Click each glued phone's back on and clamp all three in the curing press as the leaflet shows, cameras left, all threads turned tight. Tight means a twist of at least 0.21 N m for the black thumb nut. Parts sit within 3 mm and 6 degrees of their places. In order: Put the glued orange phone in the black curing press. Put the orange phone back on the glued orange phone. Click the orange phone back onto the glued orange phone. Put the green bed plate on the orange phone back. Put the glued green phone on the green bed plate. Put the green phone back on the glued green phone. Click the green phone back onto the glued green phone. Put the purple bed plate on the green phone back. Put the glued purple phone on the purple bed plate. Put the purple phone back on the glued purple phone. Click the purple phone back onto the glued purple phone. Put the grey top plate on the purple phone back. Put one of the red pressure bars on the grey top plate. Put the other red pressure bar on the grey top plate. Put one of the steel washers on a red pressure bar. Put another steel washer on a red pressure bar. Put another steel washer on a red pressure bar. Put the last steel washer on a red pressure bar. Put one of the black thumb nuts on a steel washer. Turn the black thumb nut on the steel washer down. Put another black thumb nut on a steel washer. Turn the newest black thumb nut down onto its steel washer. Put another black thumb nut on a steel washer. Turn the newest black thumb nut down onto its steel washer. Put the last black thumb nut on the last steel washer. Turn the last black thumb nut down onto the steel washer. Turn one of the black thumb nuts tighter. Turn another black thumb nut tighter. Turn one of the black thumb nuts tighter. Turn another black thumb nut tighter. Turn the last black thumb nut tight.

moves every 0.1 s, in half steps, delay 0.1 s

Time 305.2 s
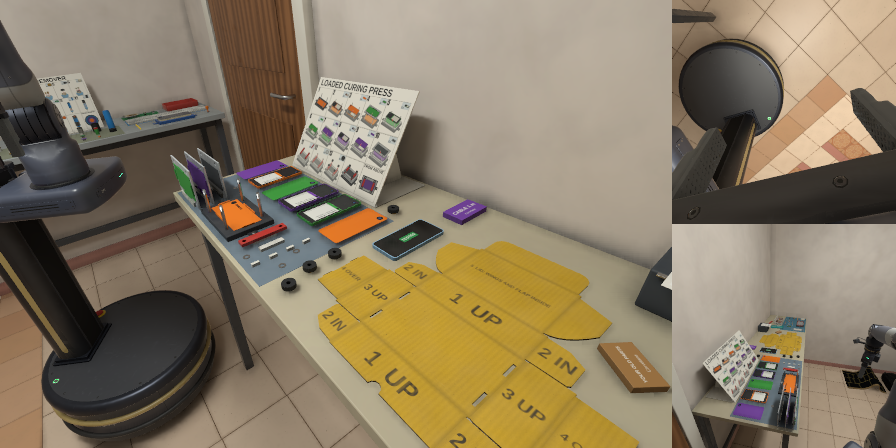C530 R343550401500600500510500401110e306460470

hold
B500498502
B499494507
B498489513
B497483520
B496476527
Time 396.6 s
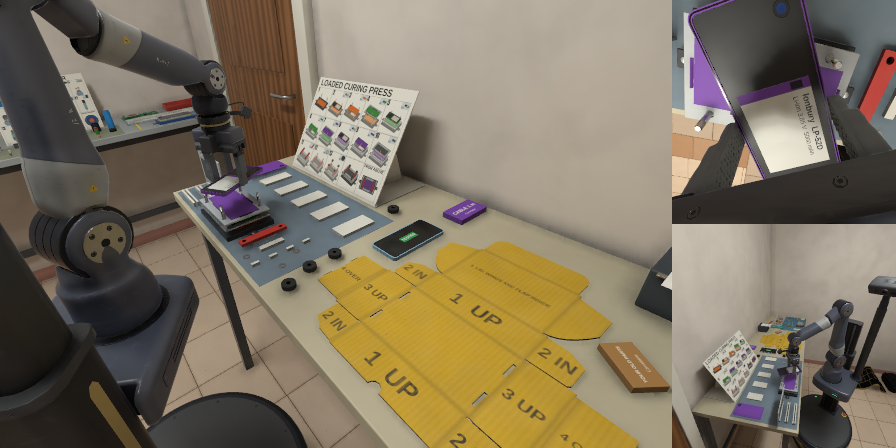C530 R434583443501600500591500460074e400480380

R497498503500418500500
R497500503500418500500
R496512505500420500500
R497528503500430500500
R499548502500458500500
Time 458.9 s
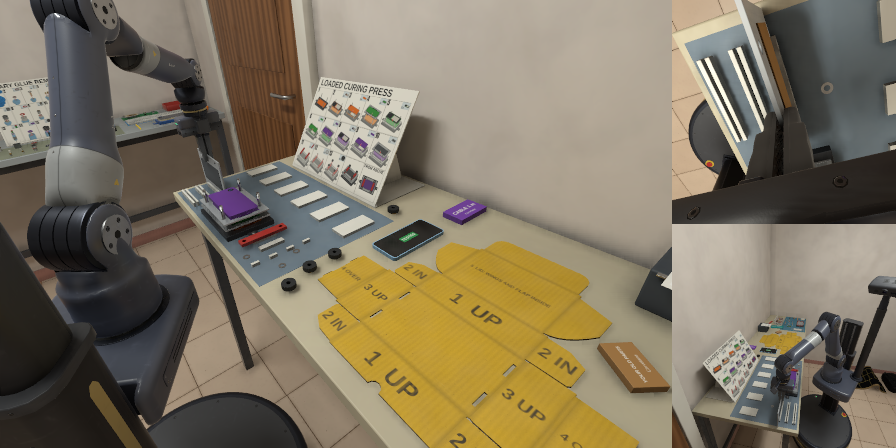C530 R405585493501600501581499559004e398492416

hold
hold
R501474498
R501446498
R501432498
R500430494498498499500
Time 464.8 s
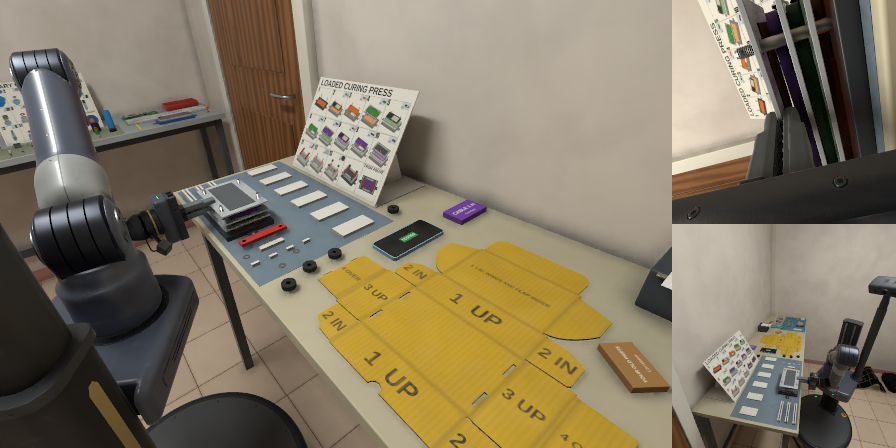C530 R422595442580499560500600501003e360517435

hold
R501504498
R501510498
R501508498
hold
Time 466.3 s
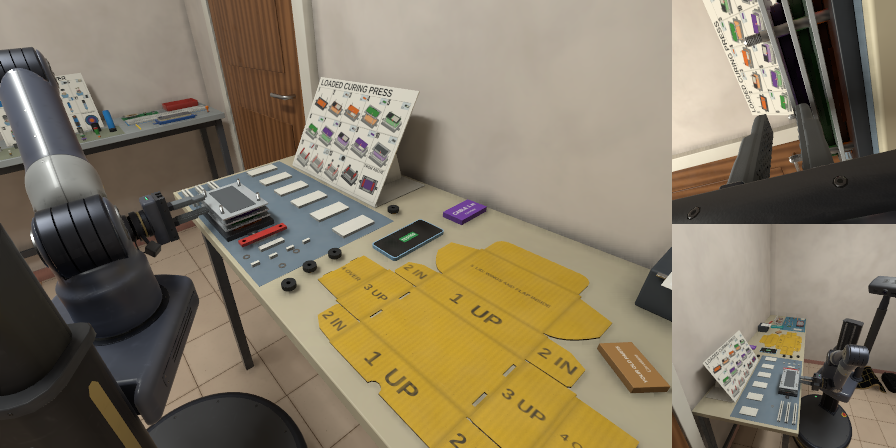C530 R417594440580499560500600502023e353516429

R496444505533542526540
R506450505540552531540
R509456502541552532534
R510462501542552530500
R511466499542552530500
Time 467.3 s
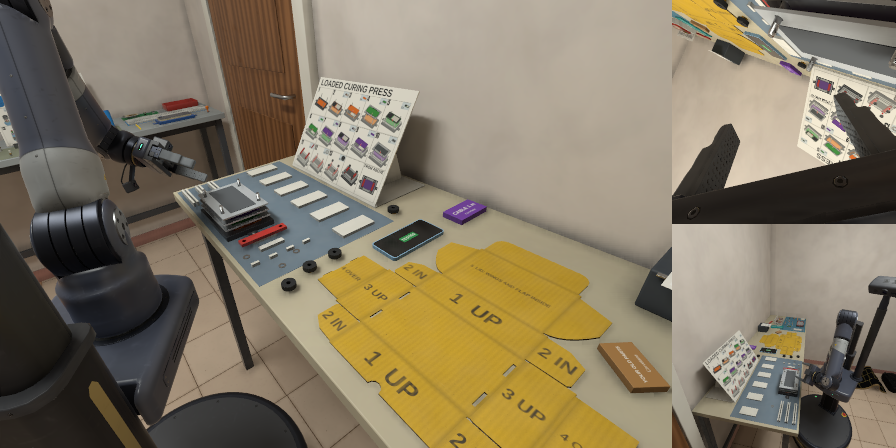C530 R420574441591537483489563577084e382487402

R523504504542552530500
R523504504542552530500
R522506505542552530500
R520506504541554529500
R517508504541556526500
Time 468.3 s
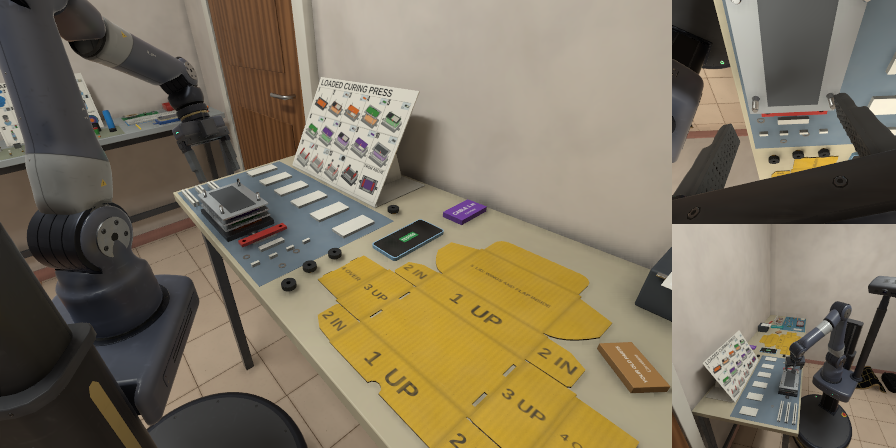C530 R430578443526593473566504575084e399482389

R514514502537562518500
R515512504537560518500
R515510504535556517500
R510506503522536511500
hold
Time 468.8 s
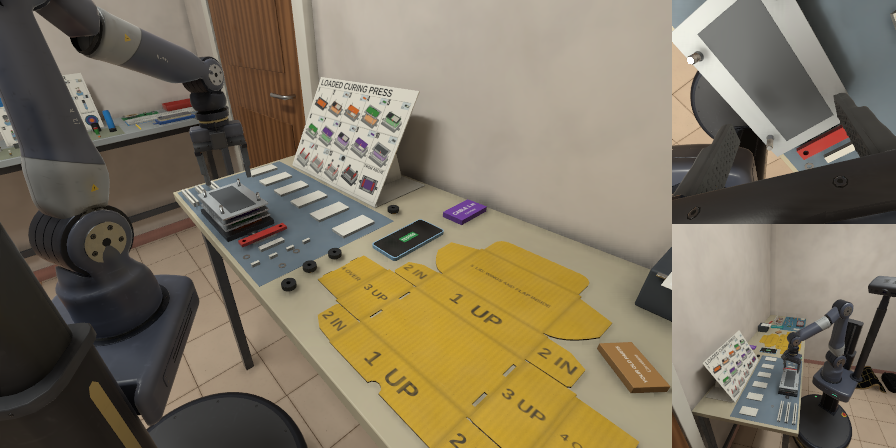C530 R434582443501600499595499530084e400481381

hold
hold
R501500498500500500500
hold
R510504488500516500500
R526510469500546500500
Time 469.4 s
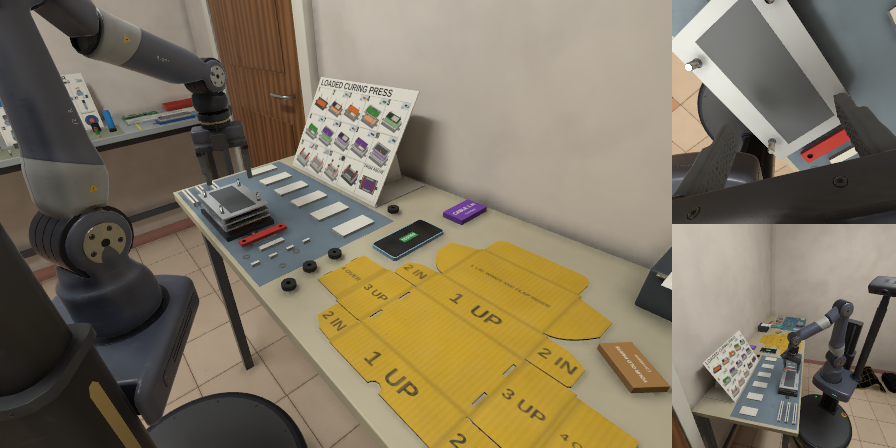C530 R434582444500600500596500528084e400480380

R537516456500568500500
R541518451500574500500
R543518452500574500500
R543518452500574500500
R543520452500574500460
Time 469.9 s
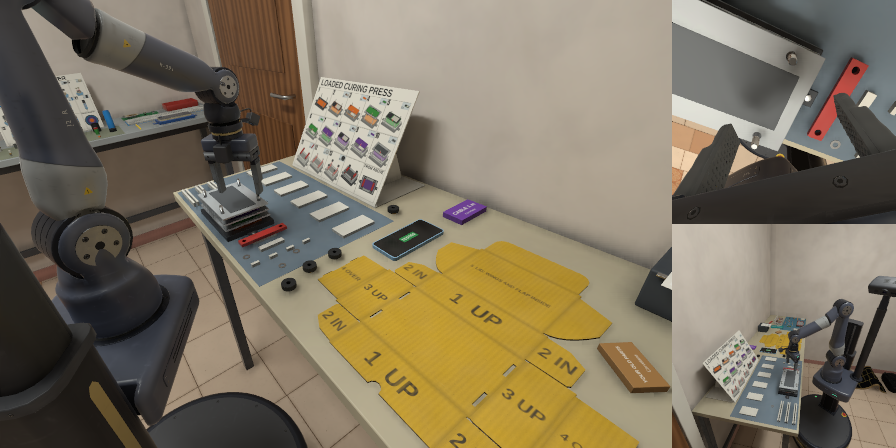C530 R443586433500600500596500471084e401480378

R543520452500574500460
R535534459498564499460
R523558472498544499460
R513554488500522500500
R505528494500508500500
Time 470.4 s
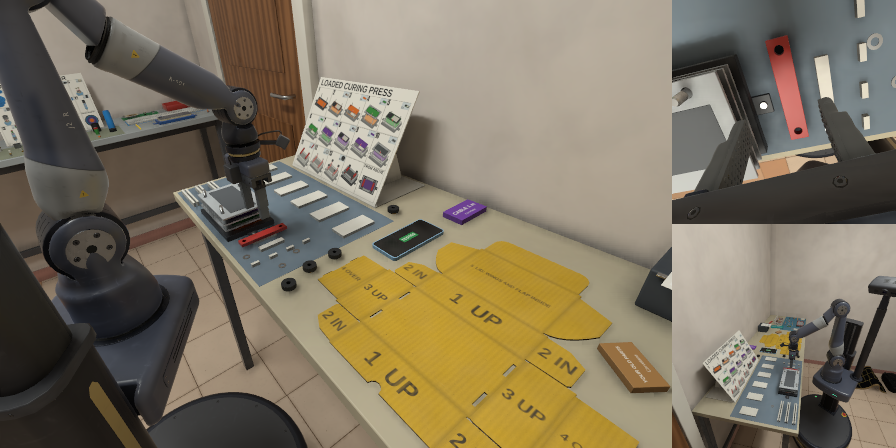C530 R453595422500600500562500422054e406481380

hold
hold
hold
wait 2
R499500502
hold
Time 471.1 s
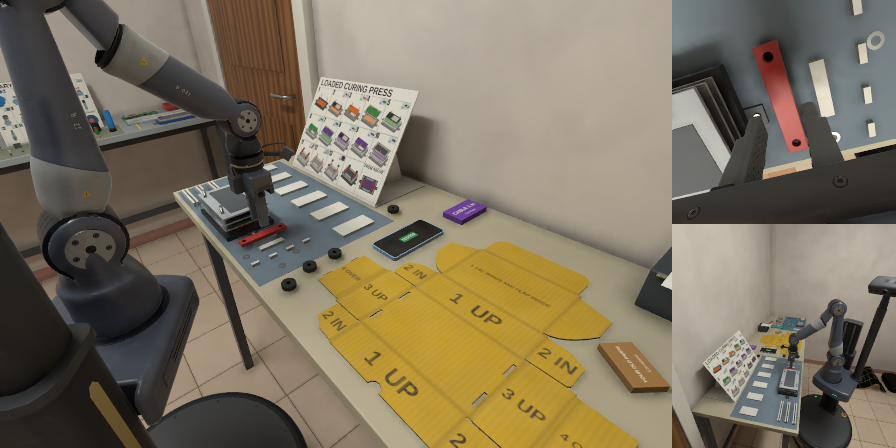C530 R453599421500600500559500420032e408481382

hold
hold
R498522499
R501544498
R501546498
R500532500
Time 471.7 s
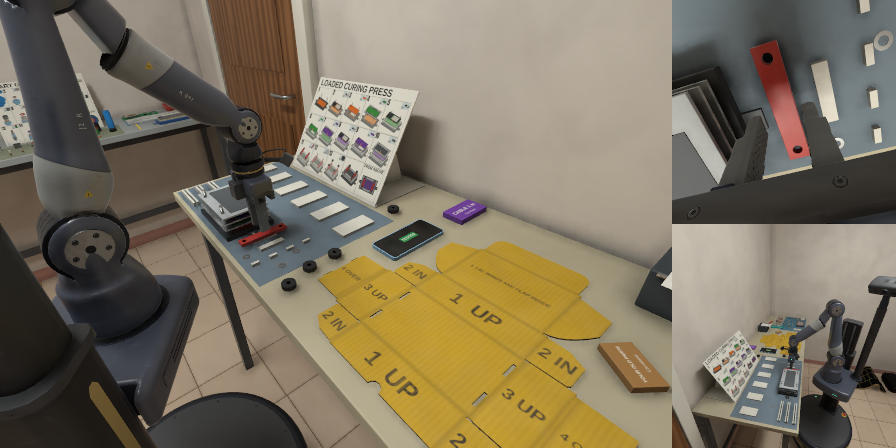C530 R453602421500600500559500420032e411482384

R500516500
hold
hold
R500498500500500500493
hold
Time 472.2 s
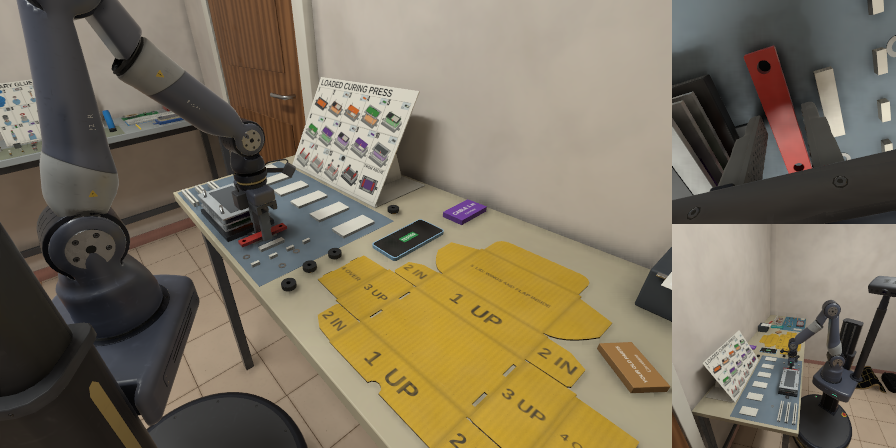C530 R453608421500600500559500420032e414483387

R500500500500500500493
hold
R498500499500500500493
hold
hold
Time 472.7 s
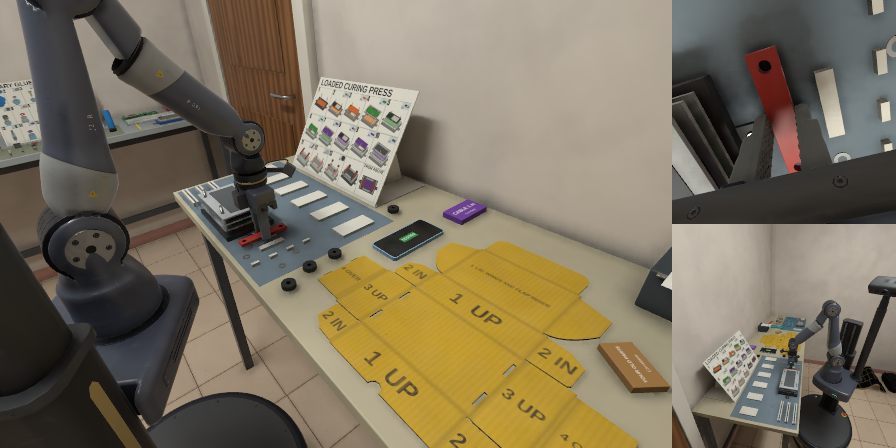C530 R453608421500600500559500420021e414483387

R500500500
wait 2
R500454500
R497410503
R483398517
R469414537
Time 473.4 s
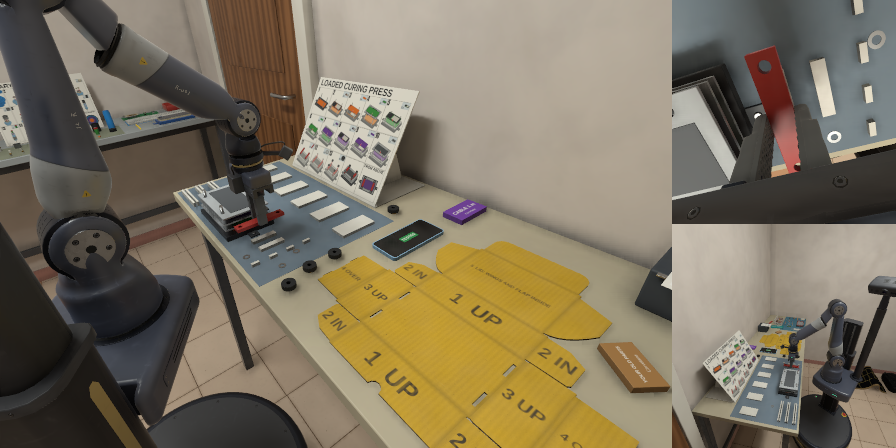C530 R453596421500600501559500420021e408481381

R453446559
R440474575
R430488583
R430492583
R430494583
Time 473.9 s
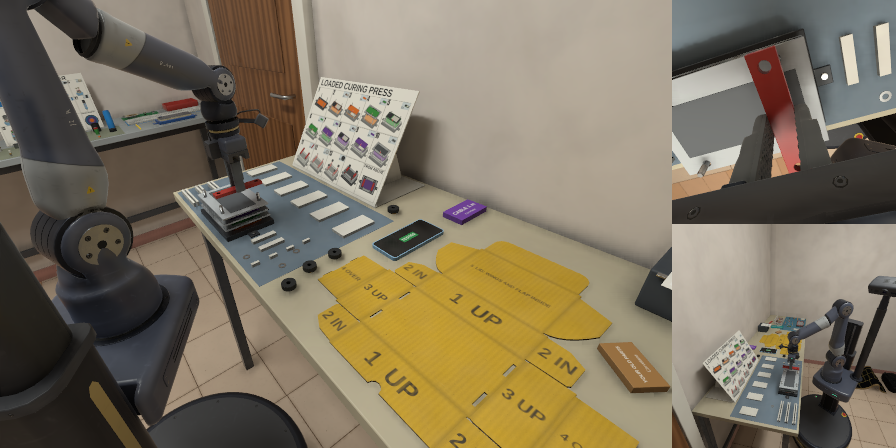C530 R438585439501600500559499420021e401480379

R430496583
R437510575
R449522564
R471518538
R490506512
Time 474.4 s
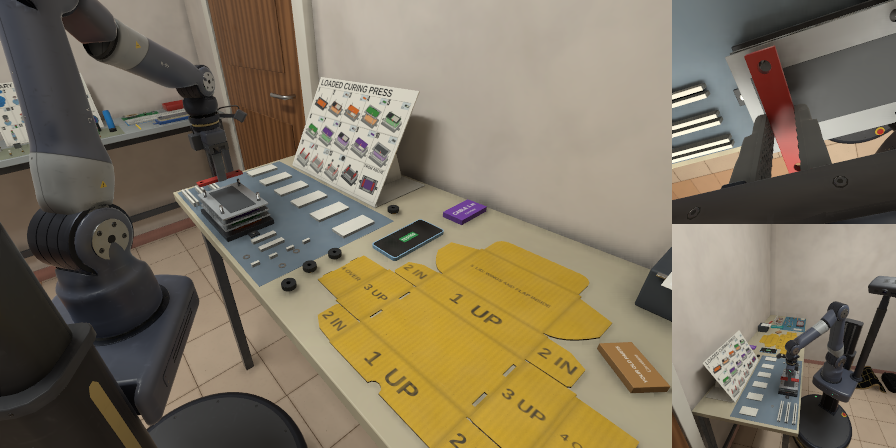C530 R423586458501600500559500420021e401482391

R500500500
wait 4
R501500498
hold
hold
R501510498
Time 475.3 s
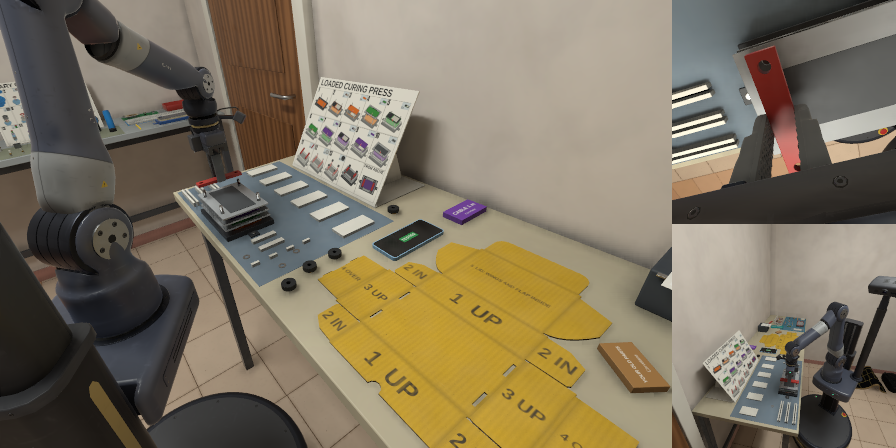C530 R422587460500600500559500420021e402483392

R503518500
R502518501
R500512500
hold
hold
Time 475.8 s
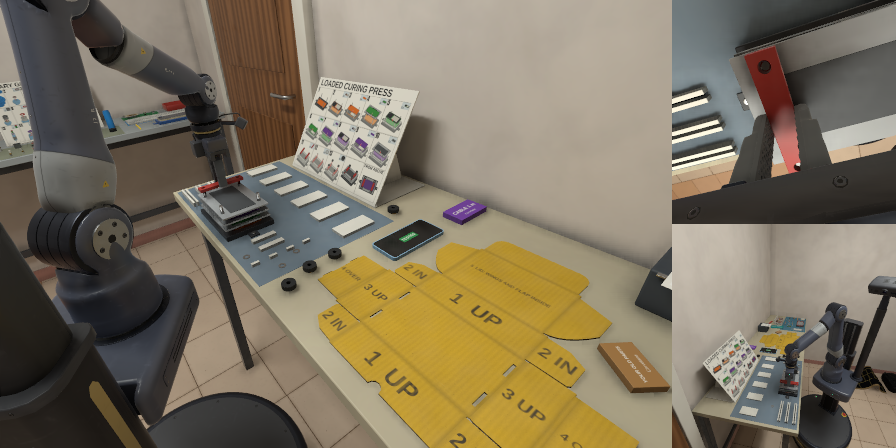C530 R422591460500600500559500420021e402483394

R500500500
hold
hold
R501508498
R500516500
R500518500
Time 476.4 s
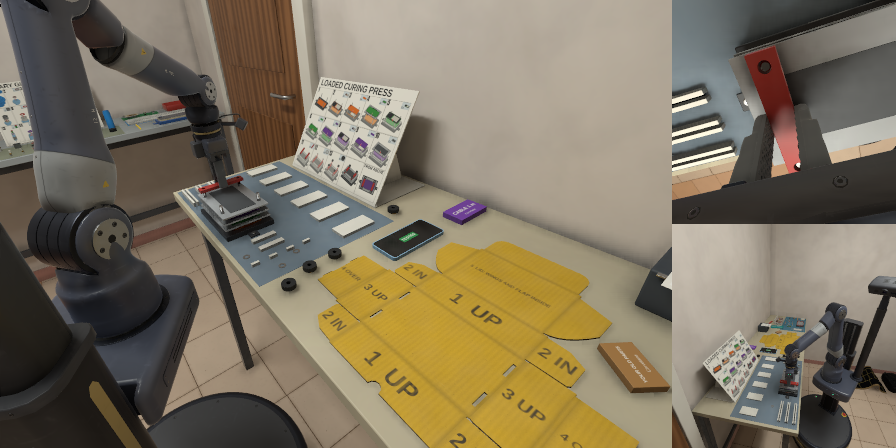C530 R422592460500600500559500420021e402484395

R500514500
hold
hold
hold
R500500497500500500510
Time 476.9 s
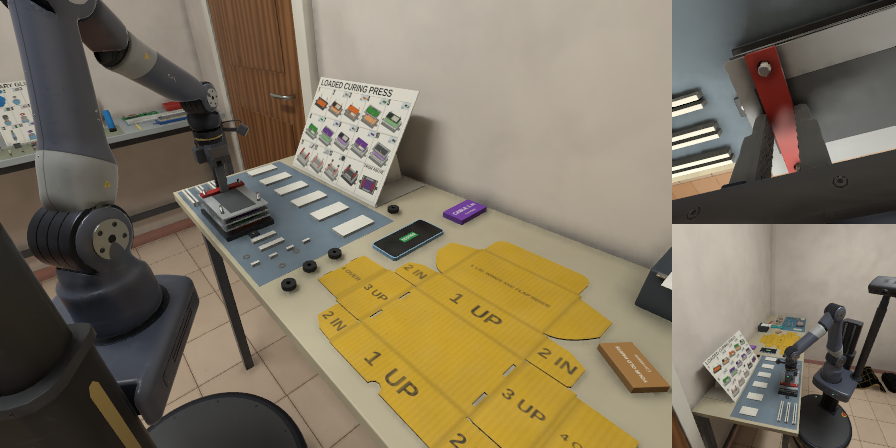C530 R422595460500600500559500420021e403484397

R500500497500500500509
hold
hold
R500494500
R500462500
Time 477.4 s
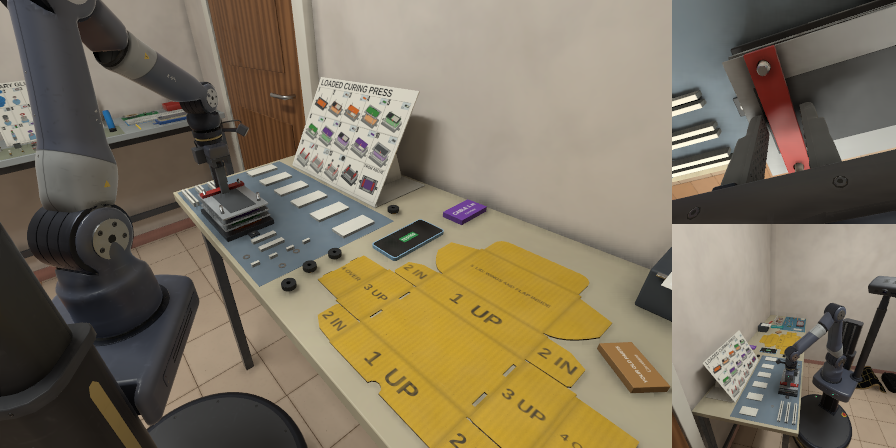C530 R422595460500600500559500420030e403484397

R500428500500498500500
R501412498
R501416498500498500500
R501448498
R500482500
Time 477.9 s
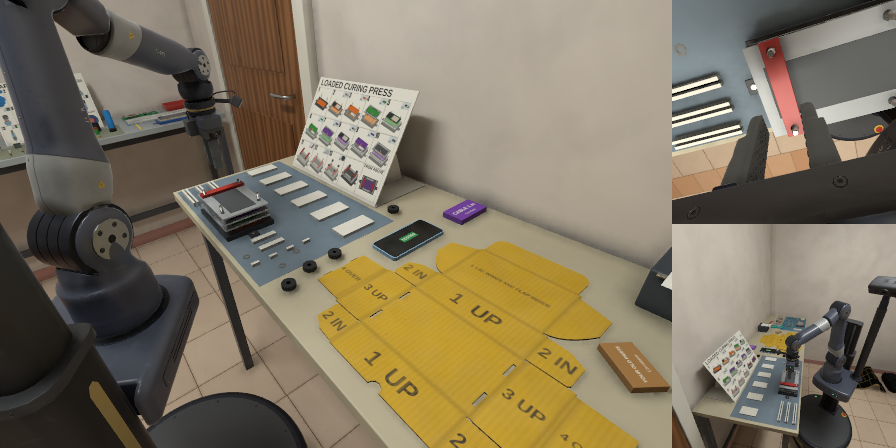C530 R422576460500600501560500420030e400482388

hold
hold
hold
B495498496
B486494488
B476490479
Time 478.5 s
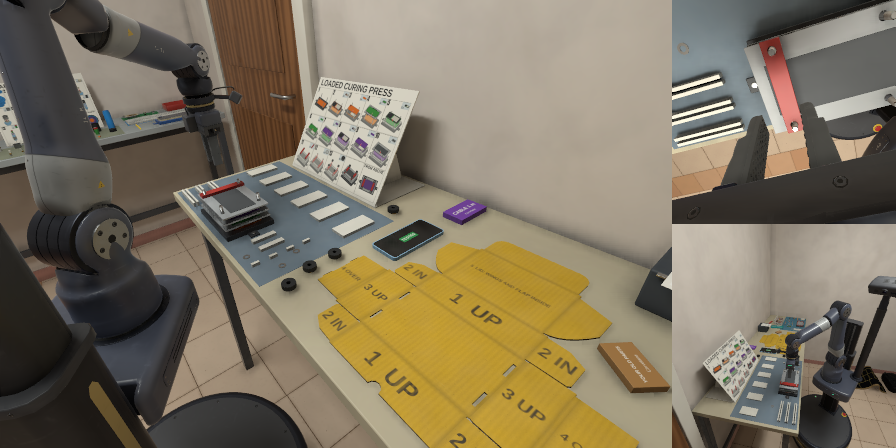C530 R422576459500600500560500420030e400481386

B466487471
B458484463
B451481457
B445479452
B441478449
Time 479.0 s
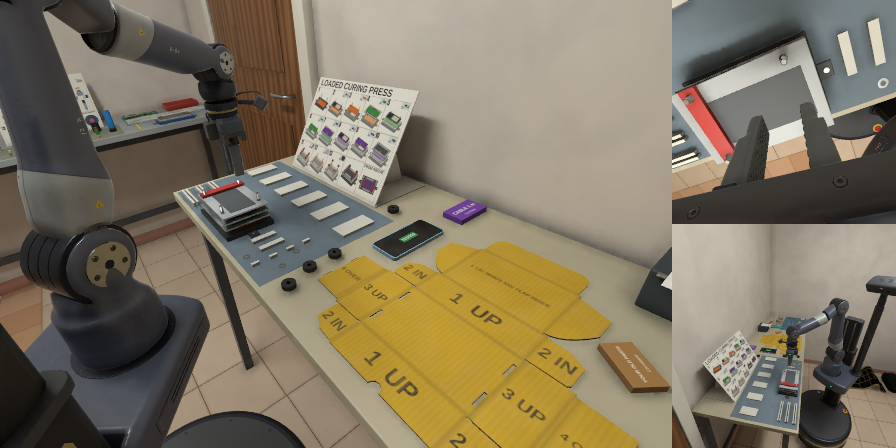C530 R444576437501600500550500414030e413481367

B438477446
B438477446
B438477446
B441478449
B444480452
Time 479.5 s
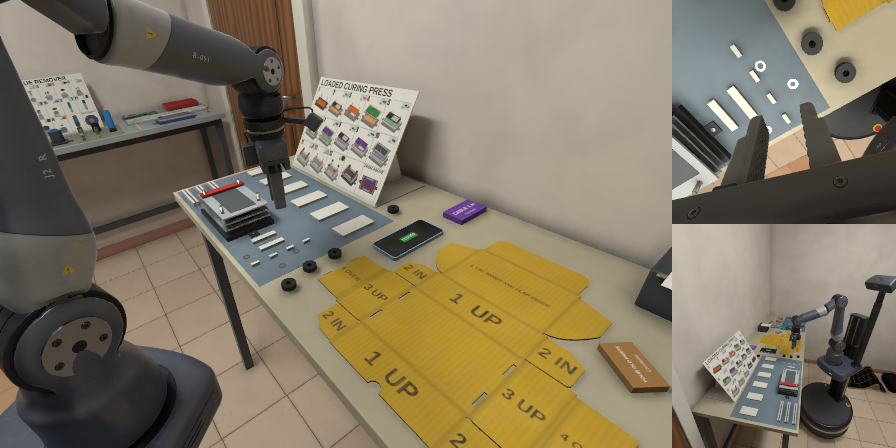C530 R473576393500600500532500405030e429481331

B449481456
B457484462
B465486469
B475490477
B485493486
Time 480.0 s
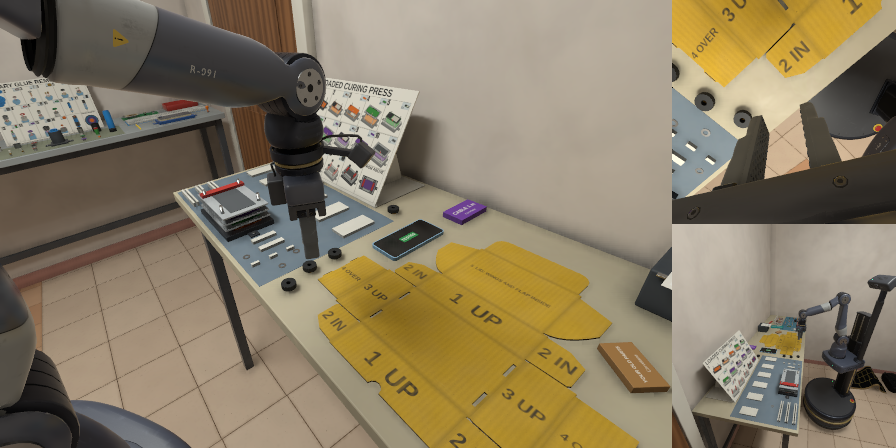C530 R490576355500600501517500401030e436481300

hold
B499495496
B502488492
B504477485
B505468479
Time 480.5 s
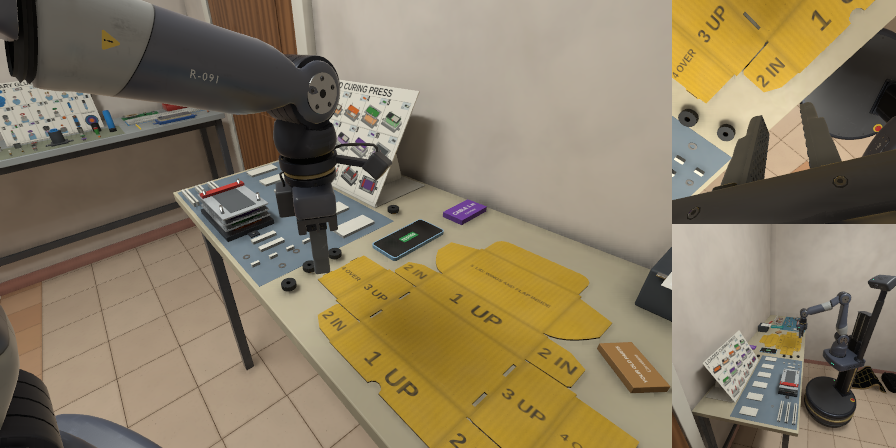C530 R494576348501600500513500401030e440481295

B506460473
B506454468
B507447464
B508442461
B509437458
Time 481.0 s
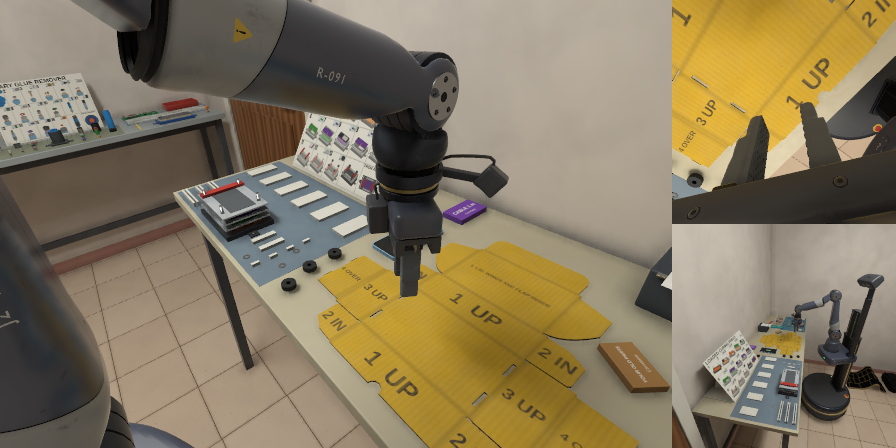C530 R525576332501600500502500400030e464481286

B509434455
B509433454
B509431453
B508432454
B508434454
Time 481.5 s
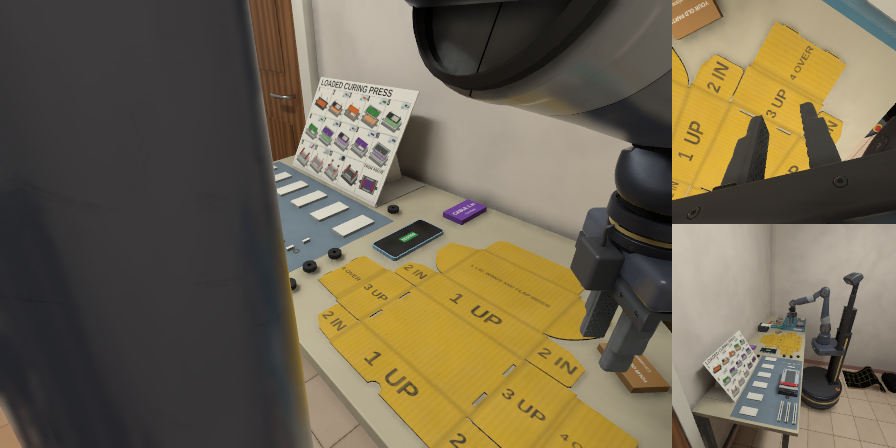C530 R568576303501600500486500401030e501481267

B508438457
B508443461
B508448465
B507454469
B506462474
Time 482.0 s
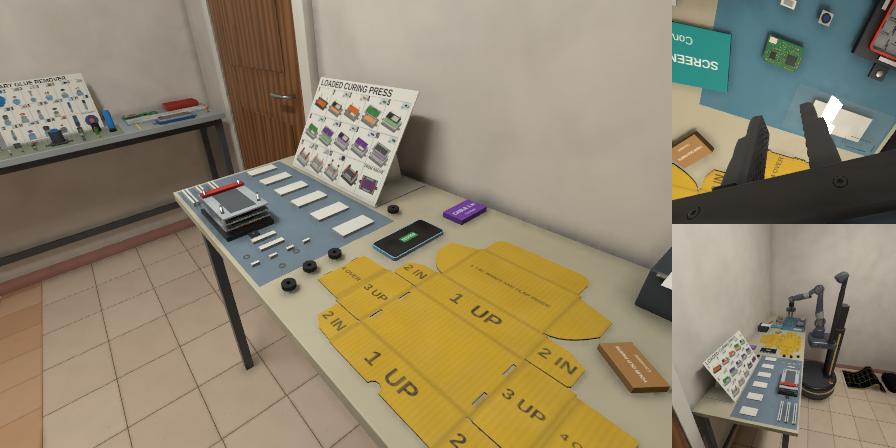C530 R603576269500600500470500405030e531481244

B504471480
B503479486
R497498500 B502489492
hold
hold
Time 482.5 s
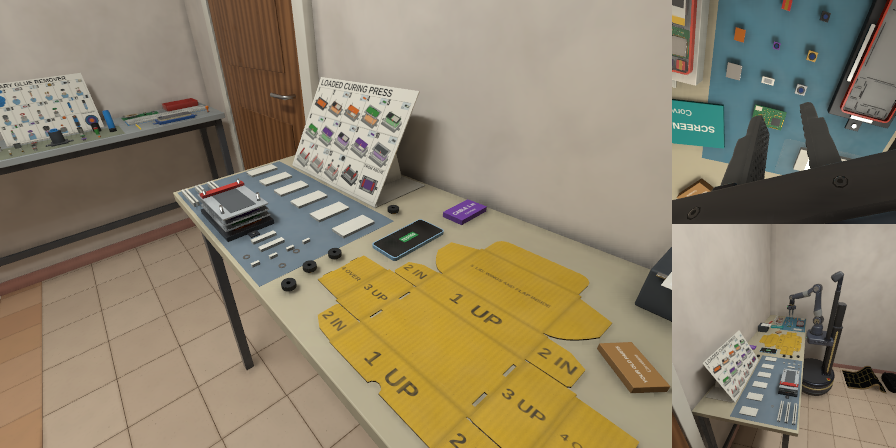C530 R617576252500600500464500407030e543481233

hold
hold
hold
R533504526500514500500
R568508550500526500500
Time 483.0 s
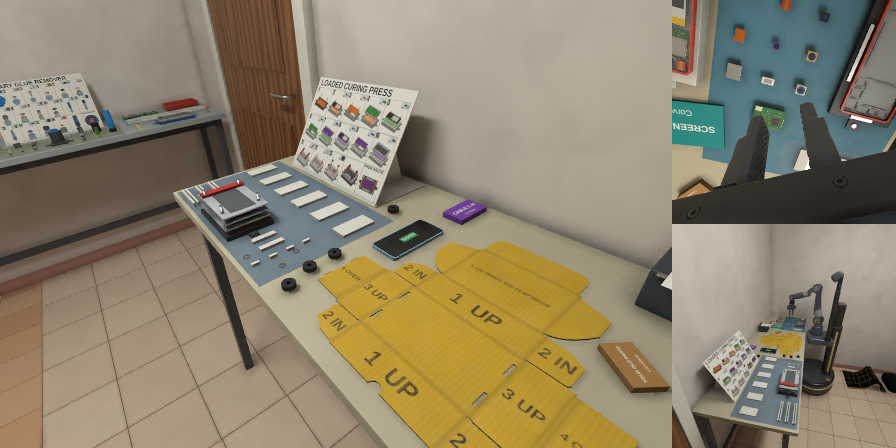C530 R617576253501600500463500407030e543481233

R582512561500530500500
R579510559500532500503
R579510559501532498500
R579510559501532498500
R579510559501530498500
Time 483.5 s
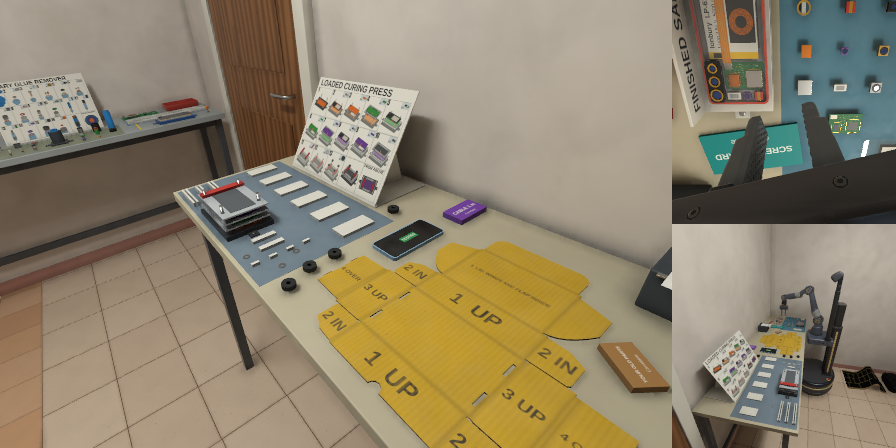C530 R637578267500600500440500420033e563489241

R580510560501530498500
R579510559500532500500
R579510559500532500500
R577514557501530498500
R573520553501528498500
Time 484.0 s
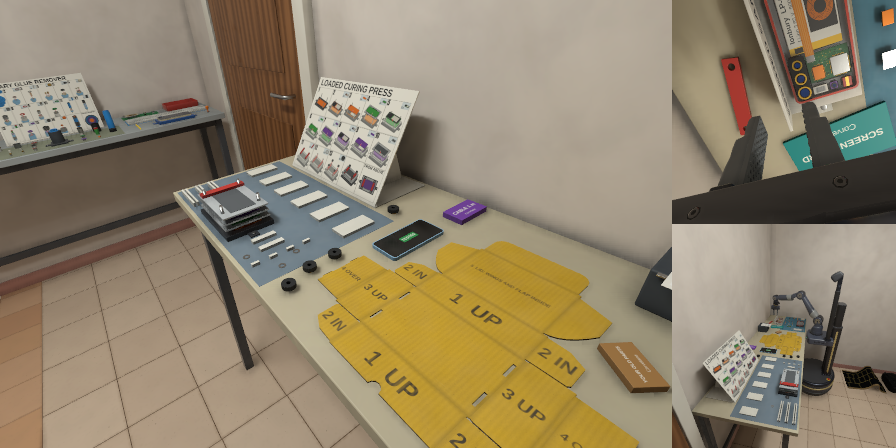C530 R661581285500600499417500444033e583504252

R558542543501522498500
R539562528501516498500
R520574514
R506572505501502498500
R498548499
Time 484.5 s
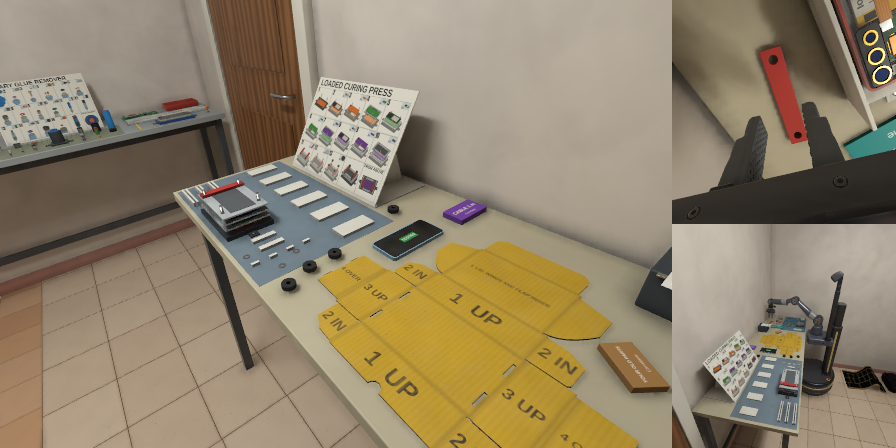C530 R673597293500600500410500457033e597523260

hold
hold
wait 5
R497496500
hold
R498498499
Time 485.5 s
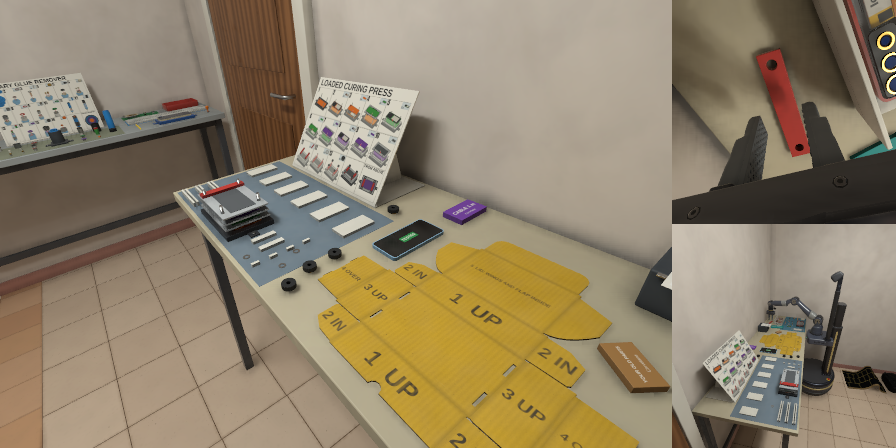C530 R673600293501600500410501457033e597524260

hold
R498508499
R496526502
R495538503
R495536503
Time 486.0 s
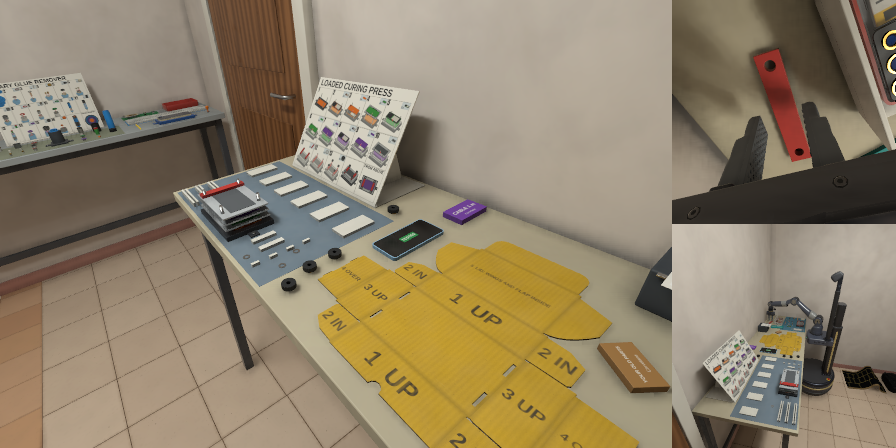C530 R673604294501600500410500457033e598524260

R496528502
R497522500
R498514499
hold
R498502499500498500493
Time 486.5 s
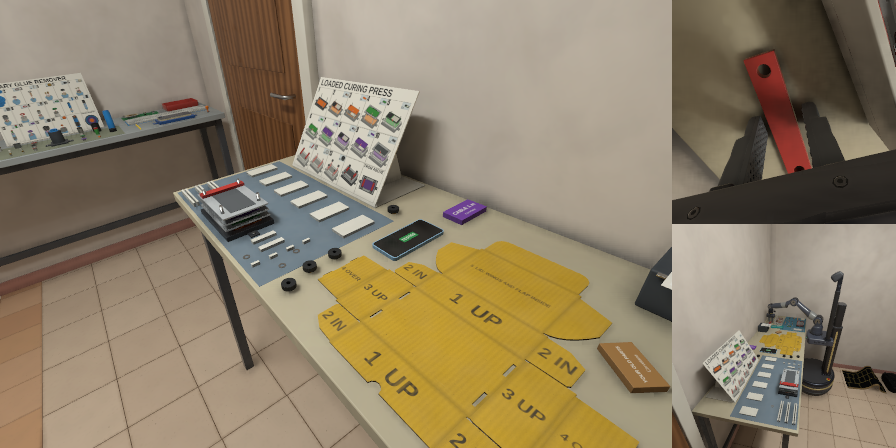C530 R672610294501600500410501457033e599526261

hold
R500502500501500498493
hold
R500502500500500500493
hold
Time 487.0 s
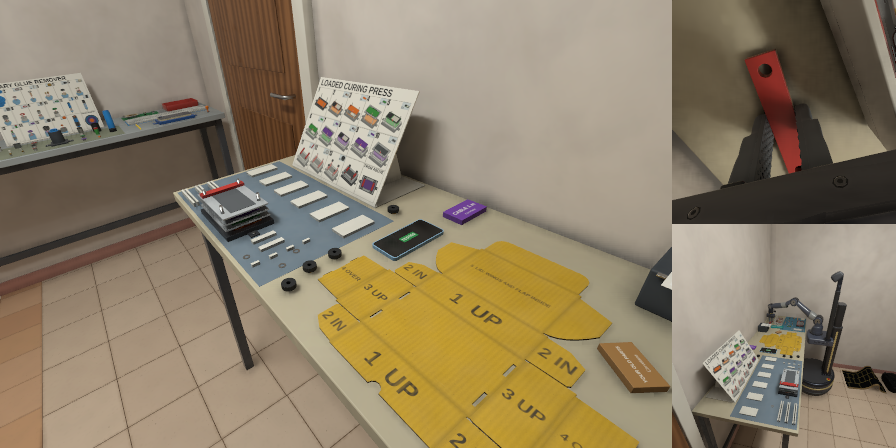C530 R672610294501600500410501457022e598526261

R500502500500500500493
hold
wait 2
R498456499
R497412497
R493386499501498498500
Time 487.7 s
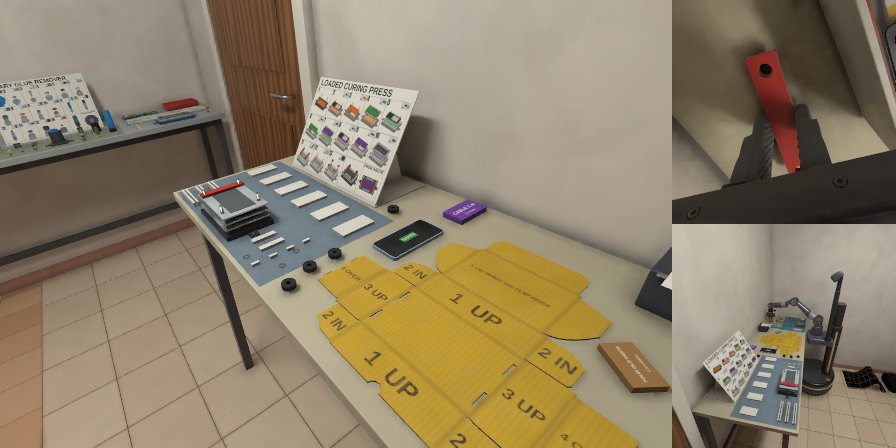C530 R672604294501600500410500457021e598526261

R483394501500496500500
R458406509500492500500
R433426514500486500500
R411450519500480500500
R398474521500478500500
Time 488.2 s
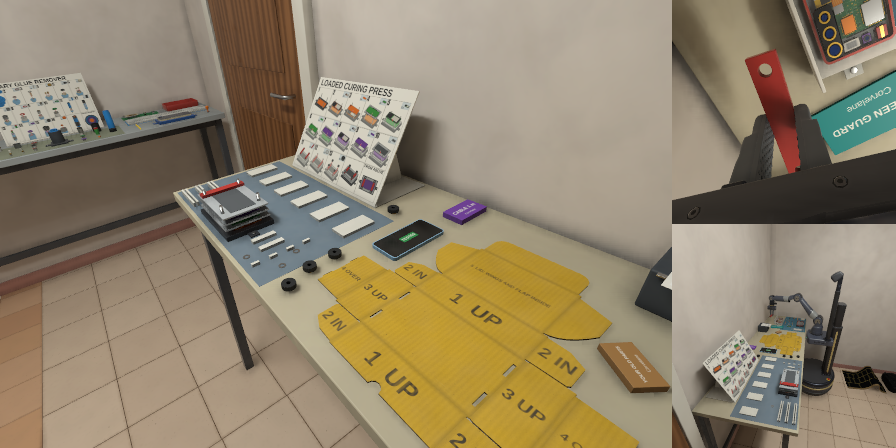C530 R661580297501600500414501450021e588512259

R395490522499478502500
R393494522499478502500
R393496522502478501500
R393494522502476501500
R394496523500476500500
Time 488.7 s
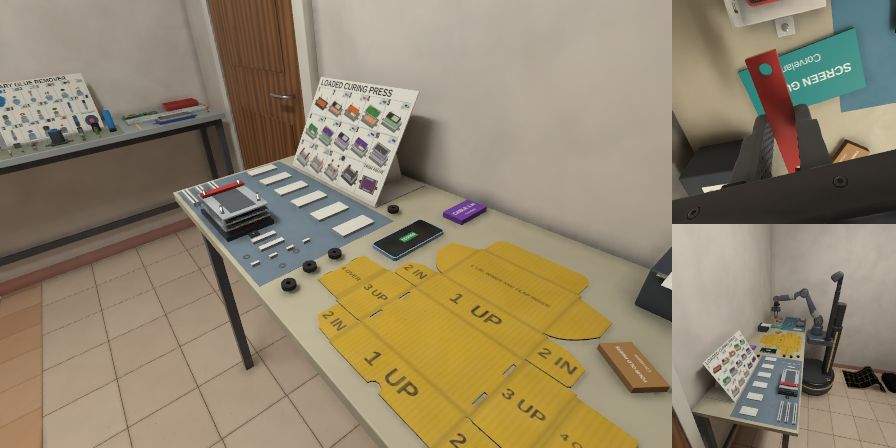C530 R633578303501600500426501432021e568496257

R394496523500478500500
R395496522500478503500
R394494523500476503500
R394494523500476500500
R395496522500478500500
